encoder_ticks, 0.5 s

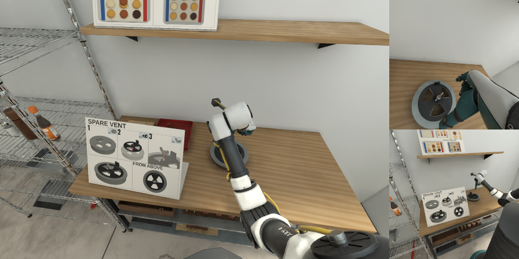R joints 22 14 105 -16 -101 60, 491 -380 189, 16 7 -98, 42 -91 0, 72, tips 16 -12 123, 15 106 124, 6 44 74, -9 40 66, -22 39 59. Torso joints 454. Base. Camera 69 -34 702, 68 -26 -68, -36 -93 0
2293,2206,3242,1868,900,2728,72,16,-12,123,15,106,124,6,44,74,-9,40,66,-22,39,59,454,0,0,2048

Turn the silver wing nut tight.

done
